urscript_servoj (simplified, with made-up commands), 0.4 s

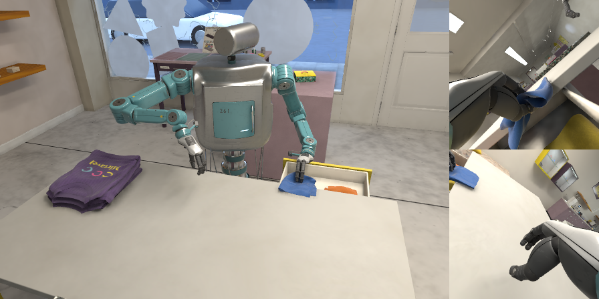R joints 72 61 -74 132 49 -62 44, 445 -169 923, 5 3 -100, 85 52 5, 49, tips 15 15 124, 22 79 125, 5 79 125. L joints -28 21 10 117 114 -19 -94, 393 269 804, 66 -25 -70, -66 25 -71, 0, tips 16 -41 123, 22 -56 125, 3 -56 124. Torso joints 277. Base. Camera 1570 -64 1618, -88 1 -48, 3 100 -4
right: servoj([1.2594, 1.0681, -1.2964, 2.3106, 0.8534, -1.0803, 0.7686])
right: rq_move(125)
right: set_thumb([0.015, 0.015, 0.124])
right: set_index([0.022, 0.079, 0.125])
right: set_middle([0.005, 0.079, 0.125])
left: servoj([-0.4925, 0.3674, 0.1680, 2.0379, 1.9898, -0.3381, -1.6386])
left: rq_move(255)
left: set_thumb([0.016, -0.041, 0.123])
left: set_index([0.022, -0.056, 0.125])
left: set_middle([0.003, -0.056, 0.124])
set_torso([0.277])
set_base([0.000, 0.000, 0.0000])

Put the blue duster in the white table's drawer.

right: servoj([1.2584, 1.0674, -1.2971, 2.3099, 0.8519, -1.0803, 0.7689])
right: rq_move(124)
right: set_thumb([0.015, 0.016, 0.124])
right: set_index([0.021, 0.079, 0.125])
left: servoj([-0.5901, 0.5799, 0.1009, 2.0984, 1.9239, -0.1494, -1.4549])
left: set_thumb([0.020, -0.070, 0.108])
left: set_index([0.019, -0.035, 0.114])
left: set_middle([0.004, -0.046, 0.120])
set_base([0.000, 0.000, -0.0003])
